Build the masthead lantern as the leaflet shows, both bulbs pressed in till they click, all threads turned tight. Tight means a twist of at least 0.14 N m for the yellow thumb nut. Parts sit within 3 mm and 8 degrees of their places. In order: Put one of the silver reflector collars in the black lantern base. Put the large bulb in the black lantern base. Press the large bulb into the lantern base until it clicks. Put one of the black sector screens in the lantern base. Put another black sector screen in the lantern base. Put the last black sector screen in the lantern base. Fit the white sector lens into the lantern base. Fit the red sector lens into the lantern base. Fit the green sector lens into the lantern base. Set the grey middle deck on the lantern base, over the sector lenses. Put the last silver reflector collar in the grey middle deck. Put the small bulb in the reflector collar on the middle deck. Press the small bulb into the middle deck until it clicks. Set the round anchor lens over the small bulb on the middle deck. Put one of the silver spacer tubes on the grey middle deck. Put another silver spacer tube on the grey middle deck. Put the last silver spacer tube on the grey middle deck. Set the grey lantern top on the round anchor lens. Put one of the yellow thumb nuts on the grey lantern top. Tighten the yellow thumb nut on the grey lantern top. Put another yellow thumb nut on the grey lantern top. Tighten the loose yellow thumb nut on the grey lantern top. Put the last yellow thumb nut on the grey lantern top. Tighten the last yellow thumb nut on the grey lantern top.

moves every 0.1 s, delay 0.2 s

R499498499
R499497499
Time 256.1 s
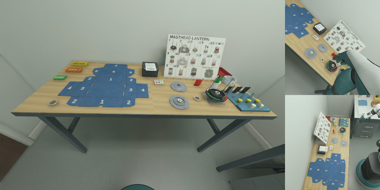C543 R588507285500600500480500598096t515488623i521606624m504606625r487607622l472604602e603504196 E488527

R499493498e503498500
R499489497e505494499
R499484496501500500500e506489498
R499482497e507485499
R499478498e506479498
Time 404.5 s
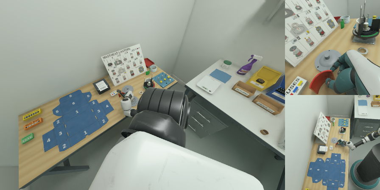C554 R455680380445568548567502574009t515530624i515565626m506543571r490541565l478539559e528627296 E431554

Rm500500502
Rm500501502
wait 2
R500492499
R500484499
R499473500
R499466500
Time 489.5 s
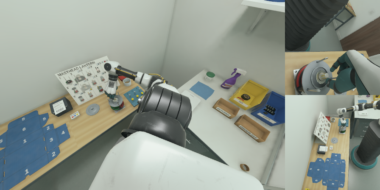C554 R441649352482598501489499401009t515530624i515564626m507543574r490540566l478539560e517601337 E431554

Rt500504500i501494500
Rt500504500i501494500
Rt500504500i501495500
Rt500504500i501494500
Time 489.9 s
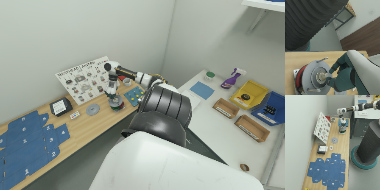C554 R442650352482598501489499401002t515534624i516558626m507543574r490540566l478539560e517601337 E431554

Rt500504500i500495499
Rt500504500
Rt500504500
Rt500501500
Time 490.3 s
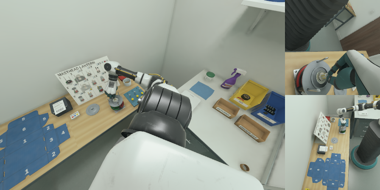C554 R441650352482598501489499401000t515539625i517552625m507543574r490540566l478539560e517601337 E431554

R500499499t500504498i501495498m500500499r500500498l501501498
Rt500504498m500500497r500500497
R500500499i501495499r500500497l501500497
R500502499m500500497r500501497l500500498
R500505498m500500498l500501498
R501506498m500501498
R501506498
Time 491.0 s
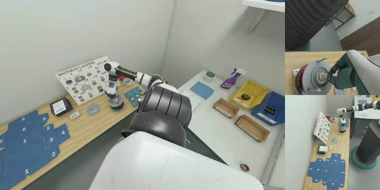C554 R442650353482598501489499401000t515540624i517551626m507543570r490540562l479539557e517602337 E431554

R502507498t501508498i501493498
R502510498m500500499r500500499l500500499
R502512499t501509497i501493497m500500498r500501498l500500498
R502514499t501511497i501492497m500500497r500501497
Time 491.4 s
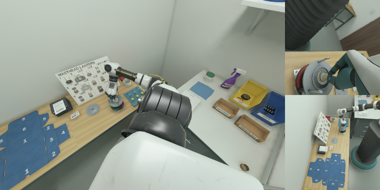C554 R441652352482598501489499401000t515539624i517550625m507544569r490541561l479540555e517603336 E431554

Ri502492497m500500497l500501498
R502511500m500500497r500501497l500501498
R501506501
R500501501
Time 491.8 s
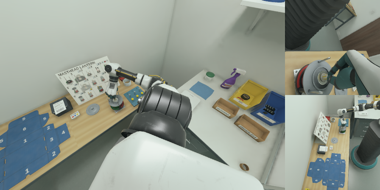C554 R441652353481598501489499401000t514538625i517548625m507544566r490542558l478541553e517603337 E431554

R500496501
R500493500t502510496m500501499l500500499
R499493499t501507498i500493498m500501500l501500500
R499495498t501508497i500492497m500500501r500500501
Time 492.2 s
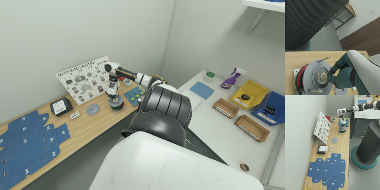C554 R442651353482598501489499401000t514540624i518550625m507544564r490543557l478541552e517602336 E431554

Rt501509497i500490496
Rt501507499i500496499m500499502l500499501
Rm500499503r500499503l500499503
Rt501506499i500499500m500499504r500498504l500499504
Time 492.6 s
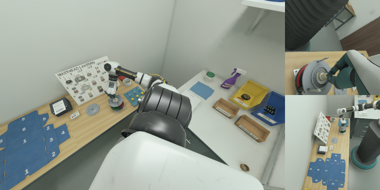C554 R441650352482598501489499401000t514539624i517549625m507545564r490543557l479541552e517602337 E431554

Rt501504499i500501500m500500505r500498505l501499504
Rt501505499i500499500m500500505r500499504l501499503
Rt501508498i501495498m500500503r500500502
R500496500500501500500t501506498i501495498m499500500
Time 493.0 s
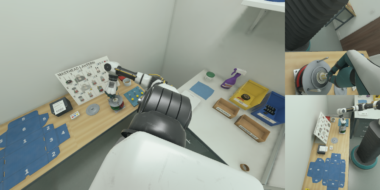C554 R441650352482598501489499401000t514540625i517551626m507543569r490541562l478540556e517602337 E431554

R500486501500503500500t500491501i499510502m499500500
R501478505500508499500t500467502i498533503m500500502r500500502l500500501
R503477512500516499500t501454500i498545500m500500503l500500502
R505484520500525499500t501464498i500535497
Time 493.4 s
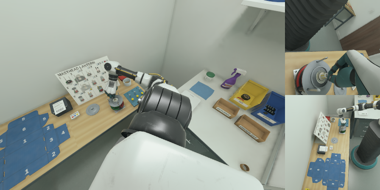C554 R441648353482598501487499401000t514540625i517554626m506543571r490540564l479539557e518600337 E431554

R506493526500533498500r500500501
R506501530499538498500
R506507532499540498500i500504499
R506511533499541498500
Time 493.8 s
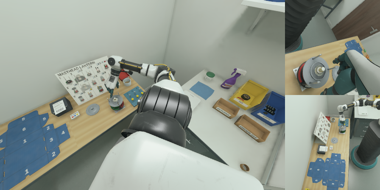C554 R443642360486599506457499410059t515496625i515596627m506543574r490540566l479539559e527587344 E431554

R505512532498540499500
R506513532498540499500
R506513533499540499500
R506513533499540500500
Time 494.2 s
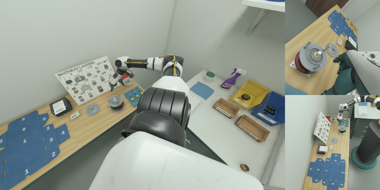C554 R446646374493599509416499446062t515494625i515599626m506543574r490540566l479539559e534575346 E431554

R506513532499540500500
R506514532498541500500
R506514533498541500500
R507513533498541500500
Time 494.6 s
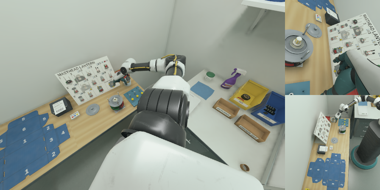C554 R449652387499600509400499498062t515494624i515599626m506543574r490540566l479539559e537576345 E431554

R507513533499541501500
R507514533499541501500
R507514533499541501500
R506514533499541501500
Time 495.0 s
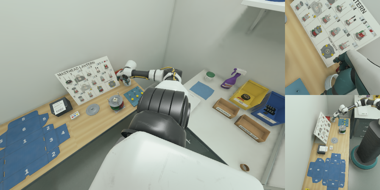C554 R452657401502600504414500552062t515494624i515599626m506543574r490540566l479539559e534592339 E431554

R506513531499539501500
R506513529499537501500
R505510522500530501500
R503507515500522500500
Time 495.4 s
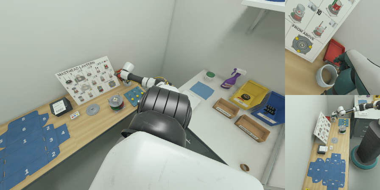C554 R455663414501600501454500589062t515494624i515599626m506543574r490540566l479539559e521605333 E431554

R501503506500512499500
R500500501
hold
R500498499501500500500
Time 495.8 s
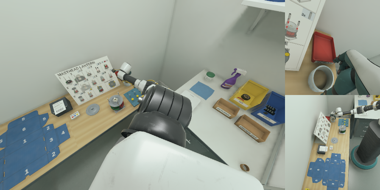C554 R456667422500600500484500599062t515494624i515599626m506543574r490540566l479539559e508608332 E431554

R500498499
hold
hold
R500505498
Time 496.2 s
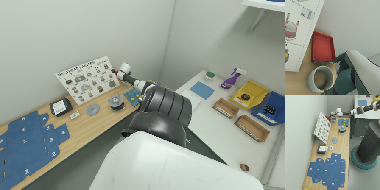C554 R456667422500600500485500599062t515494624i515599626m506543574r490540566l479539559e507608332 E431554

R500516498
R500524498
R500526499
R500519499
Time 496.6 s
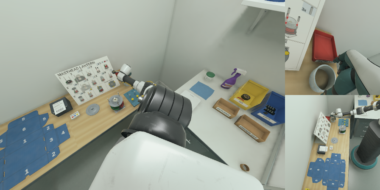C554 R456671422500600500485500599062t515494624i515599626m506543574r490540566l479539559e506609331 E431554

R500509498
hold
hold
hold
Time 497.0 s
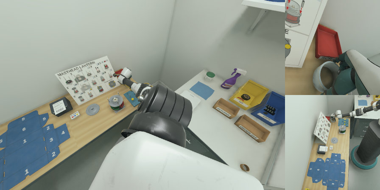C554 R456678422500600500485500599062t515494624i515599626m506543574r490540566l479539559e500610329 E431554

hold
R501498498
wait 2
Rt500501500i500502499
Rt500505500i500498500
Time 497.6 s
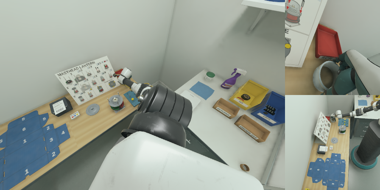C554 R456678422500600500485500599062t515494624i515599626m506543574r490540566l479539559e501610329 E431554

Ri500498500
Rt500504500i500501499
Rt500504500
Rt500499500i500508498
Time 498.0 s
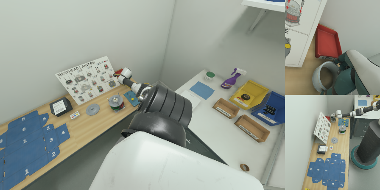C554 R456678422500600500485500599055t515499625i515593627m506543574r490540566l479539559e501610329 E431554

Rt500506501i500501500m500500499r500500499l500500499
Rt500513501i500492501m500500497r500500497l500500497
Rt500518500i500485502l501500497
Rm500500497r500500497
Rt500515499i500488501m500500497r500500497l501501498
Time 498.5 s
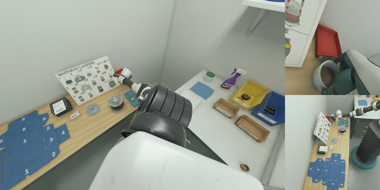C554 R456678422500600500485500599049t515504625i515593627m506544572r490540564l479539557e501610329 E431554

R500491498t501515499i500487501m500500497l500500498
R500482498m500500497r500500497l500500498
R500470497m500500497l500500498
R500461494i501487501m500500497r499500497l500501498
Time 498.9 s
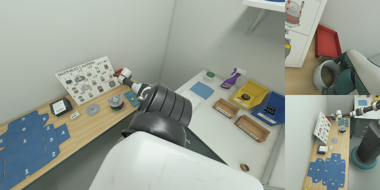C554 R457677421500600500485500599048t515505625i515593627m506544568r491540561l479540555e501610329 E431554

R497458483
R494458469t500515500m500501497r500501498l500501498
R491462456
R489464448
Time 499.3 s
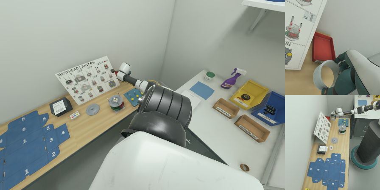C554 R456663417500600501485499599048t515506625i515592627m506544565r490540558l478541552e511608331 E431554

R488466444r499501499l500501499
R488466443
R487466442
R487467442r500502499
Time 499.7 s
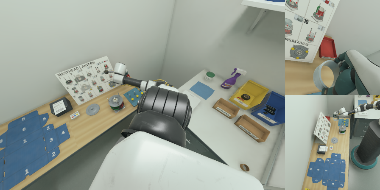C554 R451649397500600501485499599048t515505625i515592627m506545563r490542556l478542551e524606331 E431554

R487467441
R487466442
R486467444
R487469447
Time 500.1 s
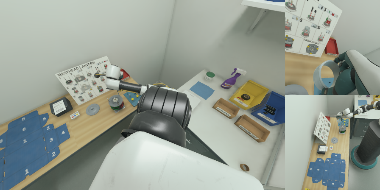C554 R447636375500600501485499599048t515505625i515592627m506545563r490543555l478542551e526609327 E431554

R489476455
R491487467
R494503480
R497520490
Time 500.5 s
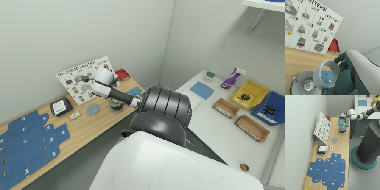C554 R443626356499600501485499599048t515505625i515592627m506545563r490543555l478542550e511623312 E431554

R499535497
R500547499
R500549499
R499543498
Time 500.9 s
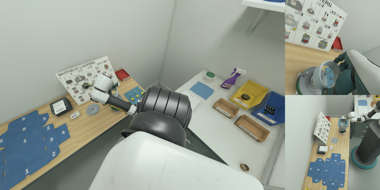C554 R442635353500600500485500599048t515505625i515592627m506545563r490543555l478542550e508628302 E431554

R499528498
R499513498
hold
hold
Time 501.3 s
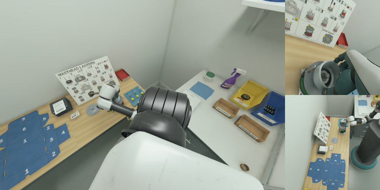C554 R442651353500600500485500599048t515505625i515592627m506545563r490543555l478542550e513630295 E431554

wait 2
Rt502515500
R499499500
hold
R499499500
hold
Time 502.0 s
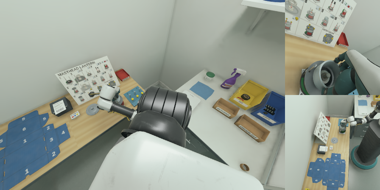C554 R442651353500600500485500599048t516506625i515592627m506545563r490543555l478542550e513630294 E431554

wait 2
R500498498
R500500497499500499500
R500502497
R499504498
R499505499t500515499
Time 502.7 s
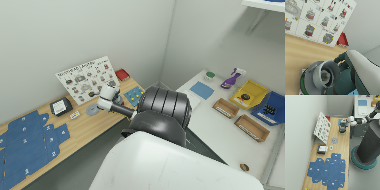C554 R442651353500600500485500599048t516506625i515592627m506545563r490543555l478542550e513630294 E431554

R500504499
R500502499
hold
hold
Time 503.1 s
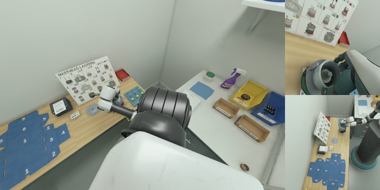C554 R442654352501600499485501599048t516506625i515593627m506545563r490543555l478542550e513630294 E431554

Rt500510500i500492501
Rt500502500i500498500
Rt500498500i500501500
Rt500498500i500502500
hold
Rt500499500
hold
R499498500
R499494500
R499483500
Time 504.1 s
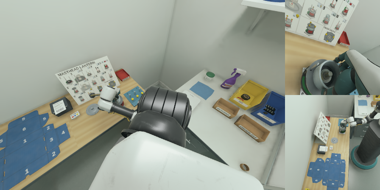C554 R442654352501600499485501599053t515503625i515596627m506545563r490543555l478542550e514630294 E431554

R499470503500498499500i500498500
R497460512501493498500t500496500i500497500m500500502r500499501l500499501
R495460525502487496500t500495500i500499499m500499506r500497503l501497503
R493474541504479494500t500495500i500502499m500500506r500499505l500499504
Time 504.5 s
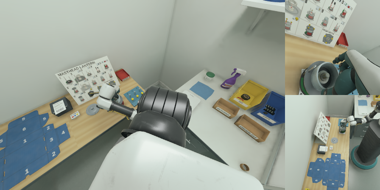C554 R442648353501600499484501599052t515503625i515595627m506545563r490543555l478542550e512630296 E431554

R491494552505473493500i500503499m500500506r500499504l500499503
R491514557506470493500i500503500m500500505r500499506l501499505
R491529555507471494500i500502500m500499504l501499504
R493543546506475495500r500500504l501500504
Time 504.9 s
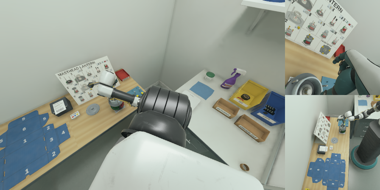C554 R440638368508600505459499591058t515497625i515595626m506544570r490541560l478540554e516620316 E431554

R495549534505481497500m500500501r500500502
R497545519504489499500m500500501
R498535507
R499519500
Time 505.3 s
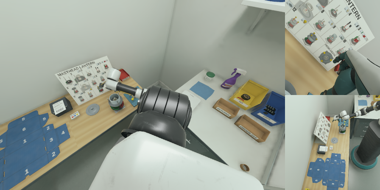C554 R437653387512598515431497572058t515497625i515597626m506543573r490540565l479539559e517615322 E431554

hold
R501500499
R501500499500499500500
hold
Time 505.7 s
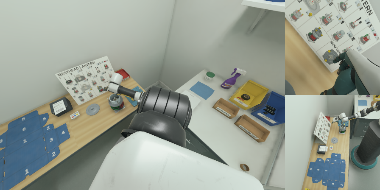C554 R437662390512598518428496569058t515497625i515597626m506543574r490540566l479539559e515618320 E431554

hold
hold
B500505493
B501516478
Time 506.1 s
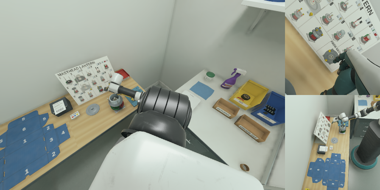C554 R437663390512598518427496569058t515497625i515597626m506543574r490540566l479539559e516618320 E431554

B502528461
B503538447
B503543440
B503542441
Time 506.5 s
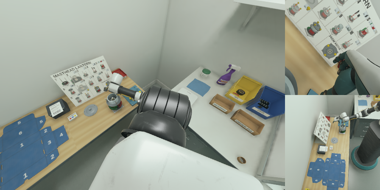C555 R436663388512598518427496569058t515497625i515597626m506543574r490540566l479539559e515618316 E431554

B503537448
B502525464
B501512483
hold
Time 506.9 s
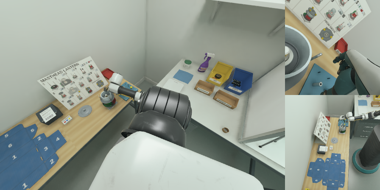C554 R437662390511598519427495569058t515497625i515597626m506543574r490540566l479539559e516618322 E431554

hold
hold
hold
R498495494
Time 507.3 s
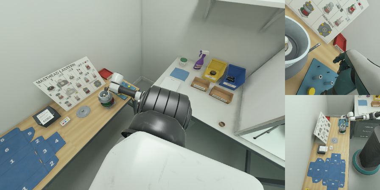C554 R437663390511598518427496569058t515497625i515597626m506543574r490540566l479539559e516618320 E431554

hold
hold
hold
hold
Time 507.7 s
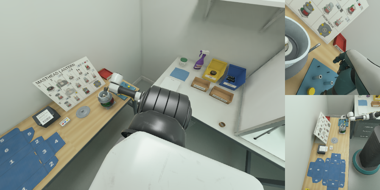C554 R437662390512598518427496569058t515497625i515597626m506543574r490540566l479539559e516618320 E431554

hold
R500503499t500503500i500498500
R500507499t500511500i500489500
R500506499t500511500
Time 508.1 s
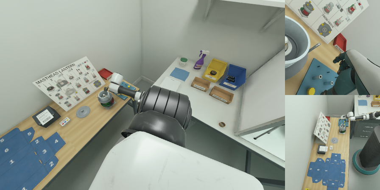C554 R437663390511598518427496569058t515497625i515597626m506543574r490540566l479539559e516618319 E431554

Rt500510500i500491500
Rt500510500i500490500
Rt500510500i500490500
Rt500509500i500489500
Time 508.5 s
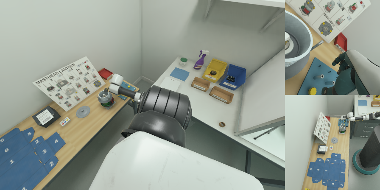C554 R437665390512598518427496569041t515508625i515585626m506543574r490540566l479539559e515618319 E431554

Rt500509500i500487500
R500499499t500509500i500493500
R500501499t500502499i500496499
R500503499t500505499i500492498m500500499l500500499
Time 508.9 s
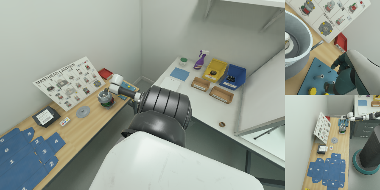C554 R437665390512598518427496569023t515520625i515571626m506543574r490540566l479539559e515618319 E431554

R500503499t500503500i500498500m500501500l500500501
R499503500t500504499i500497499l501500500
R499503500t500502500i500502500m500500501l500500501
R500506499t500504499i500496499m500499500l500500499
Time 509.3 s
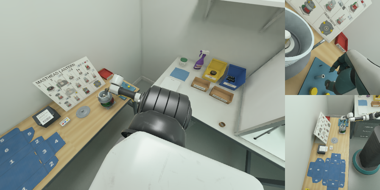C554 R437667390511598518427496569013t515526624i515564625m506543574r490540566l479539559e515619318 E431554

R500512499t500509498i501490498m500500497r500500498l500500498
R500518499t501515496i502485496m500500497r500500497l501500497
R500519499t499497501i499506501m500500501r500500501l500500501
R500515499m500500502
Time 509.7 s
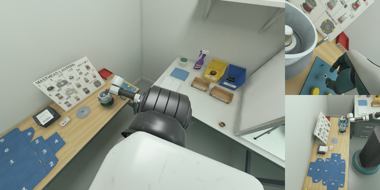C554 R437670390512598518427496569006t516531623i516560624m506543573r490540565l479539559e514620317 E431554

R501510498t499489503i498514504m500500502
Ri499505501
Rt500499500i500501500
hold
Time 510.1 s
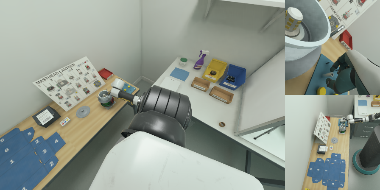C554 R437677390512598518427496569010t515529624i515565625m506544574r490540566l478539560e511621315 E431554

hold
hold
hold
hold
